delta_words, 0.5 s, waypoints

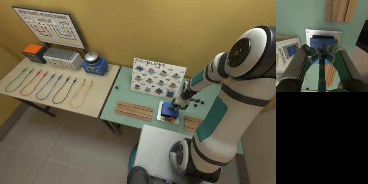R 295 774 341, 0 100 0, -90 0 -43, 21, tips 0 -18 146, 17 -6 145, 11 15 146, -10 14 145, -16 -5 145. Base. Camera 909, 0 86 51, 100 0 0

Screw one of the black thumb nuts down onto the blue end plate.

R left 85 down 2 near 23 ccw 45 close 15t500513493i483505490m491484490r509486491l514506492 B500500500
